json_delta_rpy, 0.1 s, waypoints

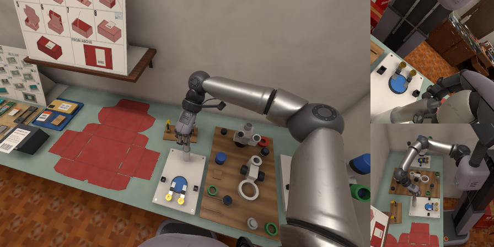R 406 24 201, -1 0 -100, -90 43 1, 19, tips 14 22 105, 20 53 106, 5 54 105, -8 34 55. Base. Camera 125 5 682, 59 5 -81, 8 -100 0

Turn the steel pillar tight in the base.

{"arm": {"position": {"x": 0.1, "y": -0.7, "z": -0.1}, "rotation": {"roll": 0.0, "pitch": -0.3, "yaw": -0.3}, "grip": 0.04, "thumb": {"thumb_x": 0.0, "thumb_y": 18.7, "thumb_z": -5.8}, "index": {"index_x": -0.9, "index_y": -9.6, "index_z": -3.0}, "middle": {"middle_x": 0.0, "middle_y": -6.8, "middle_z": -2.8}, "ring": {"ring_x": 0.0, "ring_y": 0.0, "ring_z": -2.0}}, "base": {"forward": 0.3, "left": 0.0, "turn_left": 0.1}}
